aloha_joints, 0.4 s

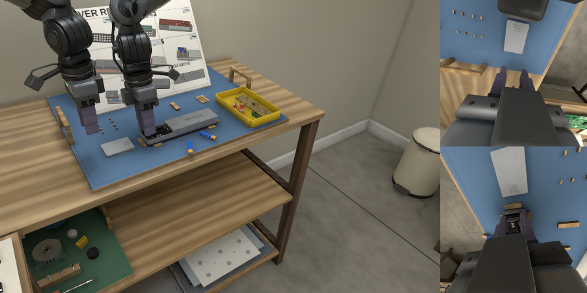R joints 57 -10 -110 69 -67 -19 81, 275 104 55, -12 0 -99, 99 -1 -12, 29. L joints 67 51 -115 118 -56 -33 61, 277 241 109, 0 1 -100, -100 0 0, 31. Torso joints 728. Base. Camera -412 356 530, 65 -47 -60, -56 -83 4
[1.162, 0.893, -2.015, 2.063, -0.980, -0.569, 1.057, 0.33, 0.990, -0.178, -1.917, 1.205, -1.169, -0.333, 1.407, 0.30, 0.728, 0.000, 0.000, 0.000]

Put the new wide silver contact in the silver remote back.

[1.162, 0.893, -2.015, 2.063, -0.980, -0.569, 1.057, 0.33, 0.983, -0.177, -1.918, 1.198, -1.163, -0.337, 1.411, 0.00, 0.728, 0.000, 0.000, 0.000]
